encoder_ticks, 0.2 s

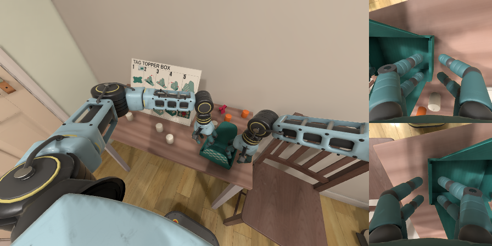R joints 107 20 -122 97 -75 59 162, 455 -45 67, 0 7 -100, 6 100 7, 24, tips 19 -20 131, 19 20 131, -19 20 131, -19 -20 131. L joints 81 40 -92 101 87 -77 -33, 464 105 67, -1 -15 -99, 7 99 -15, 25, tips 19 20 131, 19 -20 131, -19 -20 131, -19 20 131. Torso joints 668. Base. Head 27 48. Camera 124 37 566, 59 31 -75, 46 -89 0
3267,2273,658,3154,1200,2722,3894,24,19,-20,131,19,20,131,-19,20,131,-19,-20,131,2973,2505,1005,3201,3033,1176,1671,25,19,20,131,19,-20,131,-19,-20,131,-19,20,131,668,0,0,2048,2361,2594

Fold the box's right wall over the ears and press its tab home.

3267,2273,659,3153,1201,2723,3894,24,19,-20,131,19,21,131,-19,20,131,-19,-20,132,2973,2505,1005,3201,3034,1175,1671,25,19,21,131,19,-21,131,-19,-20,131,-19,20,131,668,0,0,2048,2361,2594
